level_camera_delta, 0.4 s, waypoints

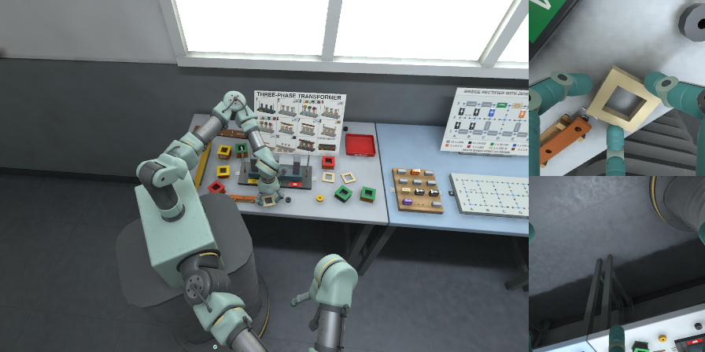R 134 923 221, -1 100 0, -51 0 86, 142, tips 0 -82 147, 71 41 147, -71 41 147. L -20 1152 719, -1 100 0, 94 1 -33, 56, tips 0 35 147, 28 -17 146, -34 -21 146. Base. Camera 1175, -3 81 59, 100 3 0

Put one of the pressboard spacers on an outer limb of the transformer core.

R499500499500500500500t500500500m500500500 L519382522500513500486t500495499i500500500m504506499 B500500500
